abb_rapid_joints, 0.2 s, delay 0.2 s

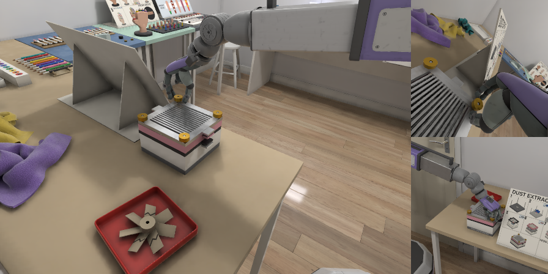R joints 3 80 166 1 -43 -3, 796 -25 877, 0 -1 -100, 100 -2 0, 32, tips 15 24 121, 24 71 122, 6 72 123, -8 29 73, -17 31 64. Torso joints 695. Base. Camera 392 516 1216, 40 -71 -58, -85 -52 5
MoveAbsJ [3.3,79.6,166.1,1.3,-42.8,-3.0], vmax, fine, tool0;
g_MoveTo 32.5;
Set_thumb [14.9,23.9,121.5];
Set_index [23.6,70.6,122.0];
Set_middle [6.2,72.3,122.6];
Set_ring [-8.3,29.5,72.7];
Set_little [-17.4,31.0,63.6];
Set_torso [694.6];
Set_base [0.0,0.0,0.0];

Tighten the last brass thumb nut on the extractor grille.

MoveAbsJ [3.6,79.6,166.7,2.8,-42.6,-4.8], vmax, fine, tool0;
g_MoveTo 31.4;
Set_thumb [14.9,24.0,122.0];
Set_index [24.1,70.1,122.5];
Set_middle [6.2,71.0,122.6];
Set_ring [-8.3,31.1,77.1];
Set_little [-17.7,31.5,70.1];
